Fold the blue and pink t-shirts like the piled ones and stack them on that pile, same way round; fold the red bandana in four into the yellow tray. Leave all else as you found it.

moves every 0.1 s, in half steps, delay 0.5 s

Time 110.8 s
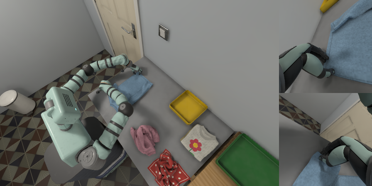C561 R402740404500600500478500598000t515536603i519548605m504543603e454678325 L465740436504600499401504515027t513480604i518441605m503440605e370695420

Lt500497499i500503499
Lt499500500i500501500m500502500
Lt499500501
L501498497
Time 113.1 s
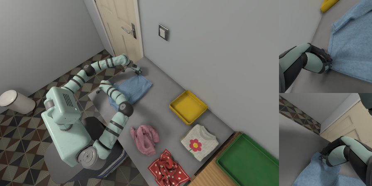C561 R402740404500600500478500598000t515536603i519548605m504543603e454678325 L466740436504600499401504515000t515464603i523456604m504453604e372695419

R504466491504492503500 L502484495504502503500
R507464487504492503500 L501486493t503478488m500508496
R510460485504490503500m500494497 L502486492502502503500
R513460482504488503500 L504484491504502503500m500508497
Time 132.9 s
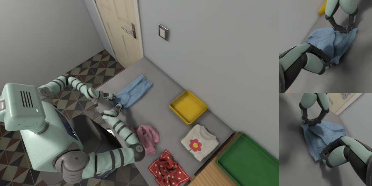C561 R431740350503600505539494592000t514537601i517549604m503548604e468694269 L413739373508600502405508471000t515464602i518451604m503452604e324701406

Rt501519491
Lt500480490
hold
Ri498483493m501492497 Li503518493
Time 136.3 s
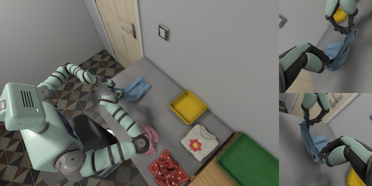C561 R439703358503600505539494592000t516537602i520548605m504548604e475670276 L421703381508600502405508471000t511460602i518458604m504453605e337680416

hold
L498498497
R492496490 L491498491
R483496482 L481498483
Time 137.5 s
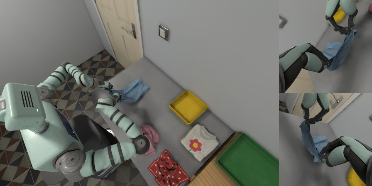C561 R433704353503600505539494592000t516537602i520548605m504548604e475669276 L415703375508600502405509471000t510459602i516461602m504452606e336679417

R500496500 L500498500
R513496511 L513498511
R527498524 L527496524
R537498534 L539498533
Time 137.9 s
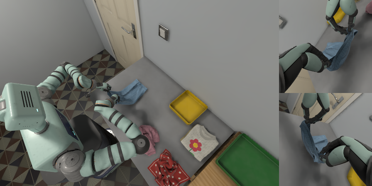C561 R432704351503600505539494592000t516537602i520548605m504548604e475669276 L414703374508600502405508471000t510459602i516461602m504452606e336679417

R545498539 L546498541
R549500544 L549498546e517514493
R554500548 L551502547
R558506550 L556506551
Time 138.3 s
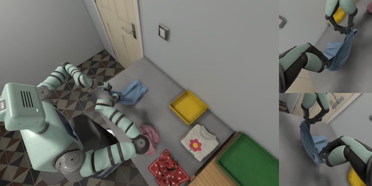C561 R434704353503600505539494592000t516537602i520548605m504548604e475669276 L416703376508600502405508471000t510459602i516461602m504452606e336679417

R559512552 L560512554
R561524553 L560524554
R561534553 L559536552
R555542550503500498500 L557544549503498496500
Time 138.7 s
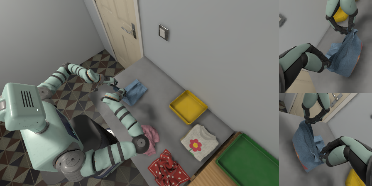C561 R445704363502600504539495592000t516537602i520548605m504548604e475670276 L426704386507600502405508471000t510459602i516461602m504452606e339681416

R549548544504500495500 L549548544506498494500
R543554536506500494500 L541552537506500494500
R535556531508500493500 L535556531506500494500
R527556524506500494500 L529556523505500493500
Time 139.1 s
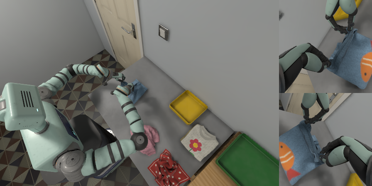C561 R460710376502600504539495592000t516537602i520548605m504548604e472674282 L441710399507600502405507471000t510459602i516461602m504452606e347684413

R521554518506500494500 L521554518505500493500
R514548513506500494500 L514548513506500494500
R508540507504500495500 L508540507
R504522503 L504522503503500498500
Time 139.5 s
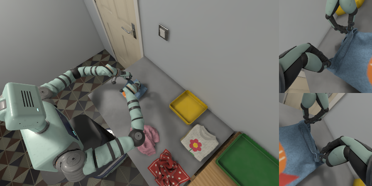C561 R470722385505600507538491592000t516537602i520548605m504548604e468680286 L452722408510599505405511470000t510459602i516461602m504452606e352690409

hold
hold
hold
hold
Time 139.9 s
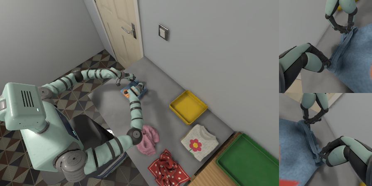C561 R474733389508599510538487592000t516537602i520548605m504548604e465686288 L456733412514599508406515471000t510459602i516461602m504452606e353695406

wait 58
R497496499503500496500t500517492i497485494m499493497 L499496498501500497500t506482490i500509495
R496496500504502495500t500514494i497487495m499494498 L501496497504500495500t504491496i501503499m499507497
R496496500504502495500t499509496i497490496m500496498 L501494497504500495500t503505501i501493502m499501499
R498494501504500495500t498499500i498497499m500501500 L501494497504500495500t502511502i500490503m499500499
R501494502504500495500t498490502i499504500m500505500 L502496499504500495500t503516503i501487503m500495500
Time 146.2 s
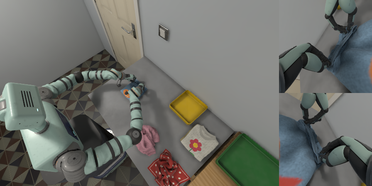C561 R474734389509599511538487592000t516537602i520548605m504548604e464686288 L456734412514599508406516471000t510459602i516461602m504452606e353695405

R501496502504500495500i500503500m500504500 L503496498504500495500t504514503i500492502m500498499
R501496502504500495500t498487502i500508500m500507500 L503496498504500495500t501510501i500492500m500494500
R501496502504500495500t499494501i500503500m500503501 L504496500504500495500t500503500i499497500m500498500
R502496503504500495500t500494500i500506500m500505500 L504496500504500495500t499504500i500494500m500495500
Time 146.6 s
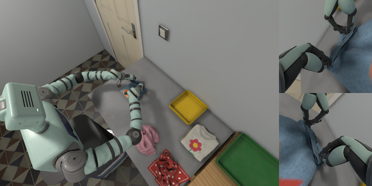C561 R474733389512598513538483591000t515537602i518548605m503547605e464687288 L456733412517598511406519472000t510461602i518459603m503451606e353696405

R502496503504500495500t500498500i500502500m500502500 L504496503504500495500t500502500i500497500m500497500
R502496503504500495500t500495500i500505500m500505500 L505496502504500495500t500505500i500494500m500494500
R505496504504500495500 L506496503504500495500
R509496509504500495500 L510496506506500494500
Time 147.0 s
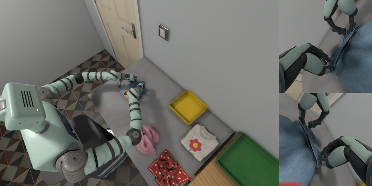C561 R475733390515597516537479590015t513526604i518553605m503554605e464688288 L457733412520597514407524472015t513475604i518448605m503447605e352697404

R513498511506500494500 L513496511506500494500
R518498515506500494500 L518496515506500494500
R522498520506500494500 L522498520506500494500
R525496520506500494500 L523498521506500494500
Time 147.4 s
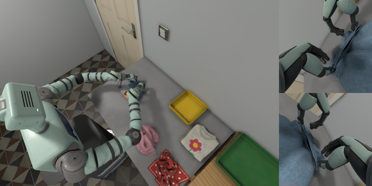C561 R476733392518596519537475590022t512522604i518557605m503557605e463689288 L459733413523596516408527473022t513477604i518444605m503443605e353698404

R525498520506500494500 L523498521503500494500
R523498521506500494500 L523498521504500495500
R523498521504500495500 L523500521506500494500
R522498520504500495500 L523498521506500494500
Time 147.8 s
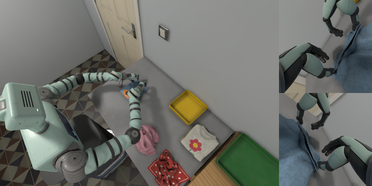C561 R480733395522595523536470589028t512519605i518559605m503560605e461688291 L463733416528594521409532474028t513480604i518440605m503440605e356698403

R521498518504500495500 L522498520504500495500
R517498514504500495500 L517500514504500495500
R511496508504500495500 L510496510504498495500t500501500
R504486500501500497500 L502486503502498499500
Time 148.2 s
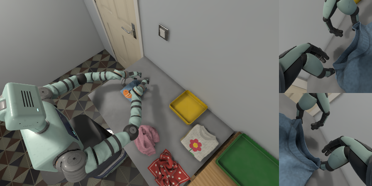C561 R485733400526593526534466588028t512519605i518559605m503560605e459687295 L468733421531592523410536475028t513480604i518440605m503440605e359697402

R501474493498500501500i500501500 L496474497498500501500
R498462488497500504500e521476493 L491460496496500505500
R494454485496500505500t500499500m500501500 L488452495496500505500t500501500i500499500m500499500
R491454484496500505500 L487454493496500505500
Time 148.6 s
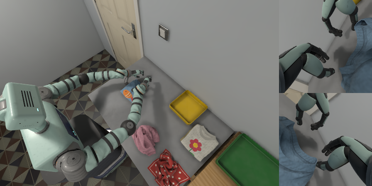C561 R490734405528591529533463587028t512519605i518559605m503560605e456685301 L473734426534590526411540477028t513480604i518440605m503440605e364695400

R490460485496500505500i500501500m500501500 L484462493496500505500
R487472484495500507500 L483472489494500506500e493480516
R485480481493500508500t501499500m500501500 L482480487495500507500t500501500i500499500m500499500
R480484477492500507500 L476484481493500508500
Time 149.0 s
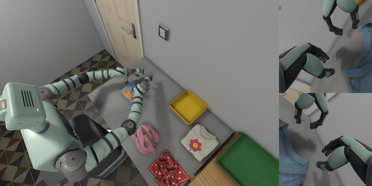C561 R491728404528592528533463587028t512519605i518560605m503560605e459681299 L472728426533591525411539476029t513481604i518440605m503440605e363692402

R476484472492500507500t500498500i500501500 L471484477492500507500t500501500
R470486466493500508500t500499500 L467486473492500507500
R464488463493500508500t500499500m500501500 L464486468493500508500t500501500i500499500
R462490460493500508500 L459488463493500508500
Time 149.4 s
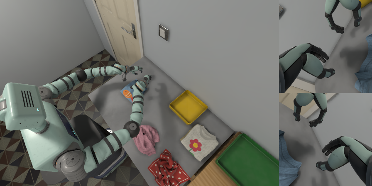C561 R489722401524594525535468588030t512518604i518561605m503561605e462679296 L470722425530593522410535474030t513482604i518439605m503439605e361689405

R459490459493500508500t500499500i500501500 L456490458493502508500t500501500m500499500
R454492455493500508500 L452492455493500508500t500501500
R450494450492500507500t500499500m500501500e514496472 L449492453492500507500t500501500i500499500
R447494449492500507500t500499500 L447492449492500507500t500501500
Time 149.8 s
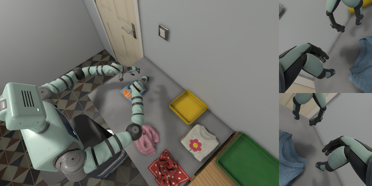C561 R483719395518596519537475590032t513517605i518562605m503562605e467678290 L463719420524596517408528472032t513483604i518438605m503438605e356688408

R448494451493500508500 L448494451493500508500
R466496468 L466498468
R489498488
hold
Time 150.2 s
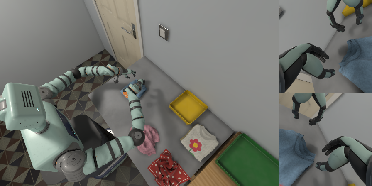C561 R473718386513598515538481591033t513516604i518563605m503562605e470678283 L452718411518598512407521471034t512483604i518438605m503437605e348689411

hold
R499496498
hold
L498494497
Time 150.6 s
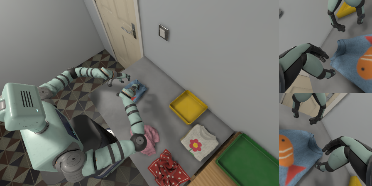C561 R464717378509599511538486591035t513516604i518563605m503563605e472679279 L444717403515598509406517471035t512484604i518437605m503437605e344689411

R499494498
L498496497
hold
hold
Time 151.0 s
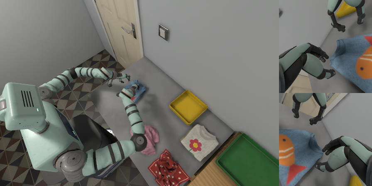C561 R464717378509599511538486591035t513516604i518563605m503563605e472678279 L444717403514599508406516471035t512484604i518437605m503437605e344689411

R489500488503500496500 L489500488503500498500
R481502478506502494500i500501500 L480502477504498495500t500501500m500499500
R477504474508504493500 L476506470505496493500
R475508471507504492500t500499500m500501500 L474508466507496492500
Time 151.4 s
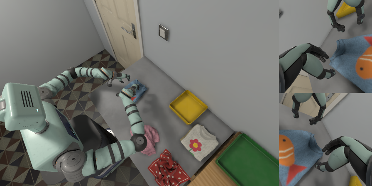C561 R464717378509599511538486591035t513516604i518563605m503563605e472678279 L444717403514599508406516471035t512484604i518437605m503437605e344689411

R475514471509504491500 L472514465510496492500
R476516472510504490500 L473518467510496492500i500499500
R477522474509504488500 L475522471510496490500
R478526478509504488500t500499500i500501500 L478524473510494490500t500501500m500499500
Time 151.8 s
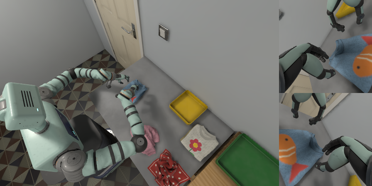C561 R462717376511599513539484591035t513516604i518563605m503563605e472680277 L442718401516598510406518471035t512484604i518437605m503437605e342691411

R481526483510504490500e489532488 L483526477510494490500e483530482
R487528484510504490500e487530489 L486528483510496490500
R492530490510504490500e486530492 L491530489510496492500
R494528494509504491500e485526494 L496528493506496494500
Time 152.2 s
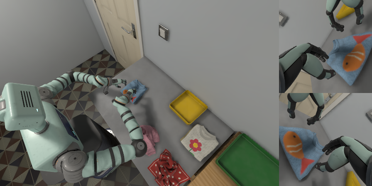C561 R457720370519596519540475588036t512515604i518564605m503564605e471686273 L436721394522596517409526469036t512485604i518437605m503436605e337697408

R499530498e489520497 L499530498
R501530502e491512500 L501528502502500499500
R502528503e494508501 L502526503
R504522503e497506502 L502522503
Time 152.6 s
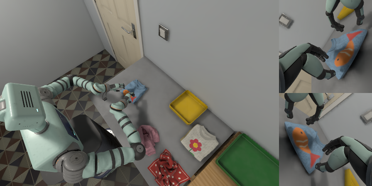C561 R454727366528592526540464584037t512514604i518564605m503564605e468695269 L432728389530592526413537468037t512485604i518436605m503436605e332706403

R502512499e498504501 L501512502
R499502498
hold
hold
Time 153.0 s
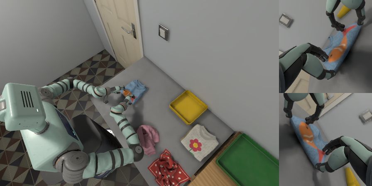C561 R454734366532591528540460582037t512514604i518564605m503564605e466698268 L432734389531591528414539468037t512485604i518436605m503435605e331708402

hold
hold
R500498500
R501498502 L500498500
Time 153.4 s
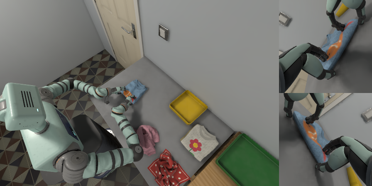C561 R454737367532591528540460582037t512514604i518564605m503564605e465699269 L433737390531591528414539468037t512485604i518436605m503435605e331708401

Rt501499500
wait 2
Rt501501500m500499500 Lt501499500i500501500m500501500
Rt501505500i500497500m500498500 Lt501495500i500503500m501502500
R502500499t501511498i499493499m500496499 L500498500t501500500i500501500m500501500
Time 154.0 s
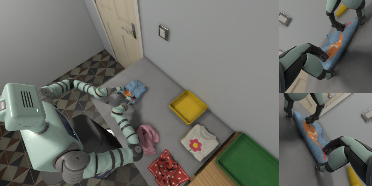C561 R454737367532591528540460583038t512514604i518564605m503564605e465699269 L433737390531591528414539468037t512485604i518436605m503435605e331708401

Rt501518496i499488498m500493498 Lt500498500i500501500m500501500
Rt501519495i499487497m500492498 L499498498t500491499i500506499m500504499
R499498498t501512497i500492498 L499498498t501483497i500511498m500506499
Rt500503500i500497500m500497500 Lt501483496i499512498m500507499
Rt500497502i500500501 Lt500506501i500497501m500500501
Rt500496502i500500501 Lt499509503i500495502m500500501
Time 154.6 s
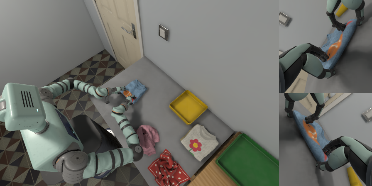C561 R455738367532591528540460583023t513524603i517558604m503560605e465699269 L433738391531591528414539468034t513484604i518438605m503437605e331708401

Rt499495502i500502501m500501501 L499498498t499511503i501494502
R499498498t499494502 Lt500502501i500499500
Rt499493502i500503501 L500498500t500494499i500505499m500503500
R500500500t499497501i500500501m500498501 L500500500t501488497i500509498m500504499
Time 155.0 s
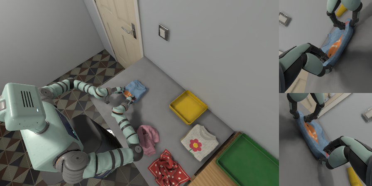C561 R455738367532591528540460582010t514532602i517553604m503555604e465699269 L433738391531591528414539468013t513470602i517447604m503443605e331708401

Rt500503499i500499500m500499500 Lt501484495i500511497m500506498
Rt501509498i500495499m500498500 Lt501486495i499509497m500505498
R501498497 L500498500t501492497i499506498
Rt501509498i500495498m500498499 Lt501491497i499507498m500503499
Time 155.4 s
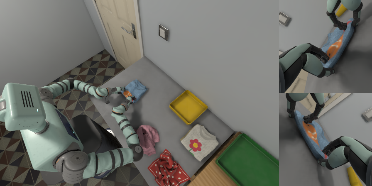C561 R455738367532591528540460582017t513525604i517555605m503556605e465699269 L433738391531591528414539468023t513478605i518442605m503442605e331708401

Rt501512496i500492497m500496498 Lt502487496i500510497m500505499
R500498500t501515494i500489496m500495498 Lt502484493i500513495m501506498
R500500500t502518492i500487495m501494498 L500500500t503482492i500514495m501507498
Lt502483493
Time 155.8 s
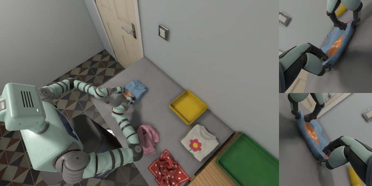C561 R455738367532591528540460582012t513529603i517553605m503554605e465699269 L433738391531591528414539468007t513467602i517449604m503447604e331708401

Rt502516493 Lt502485494
Rt502516492i499487495m500494498 Lt502484493m500507497
Rt502519490i498485494m500492497 Lt502481491i498516494m500508497
R502500499i498484494 L498500501m500508497
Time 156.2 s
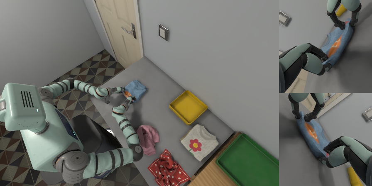C561 R455739368532591528540460582005t513534602i518551604m503552604e465699269 L433738391531591528414539468005t513466602i518449604m504448604e331708401

Rt502519490 Lt502480490i498517493m500509497
L500500500t502479490
Rt502520490i500483493m500492497
Li502518493
hold
Lt503478489m500509496
